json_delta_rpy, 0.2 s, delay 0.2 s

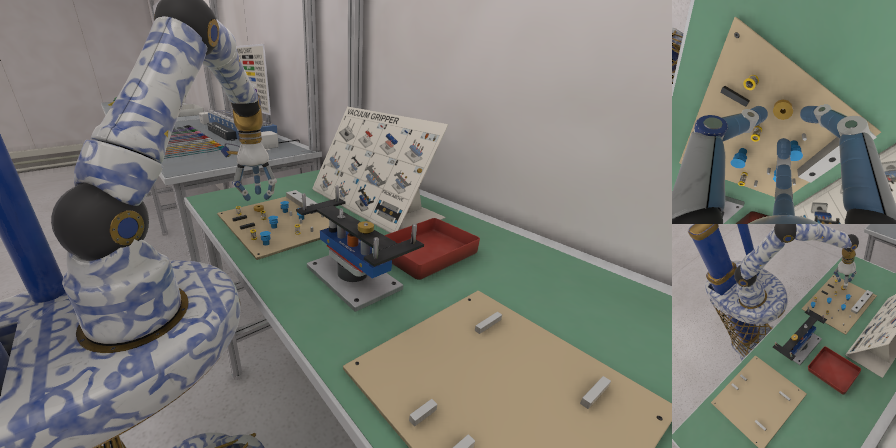R 417 360 913, 0 -1 -100, 100 9 0, 44, tips 0 -30 146, 26 15 147, -26 15 147. Base. Camera 92 -544 1269, 49 75 -44, 83 -56 -1

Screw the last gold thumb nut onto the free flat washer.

{"arm": {"position": {"x": 0.0, "y": 0.2, "z": -5.3}}}
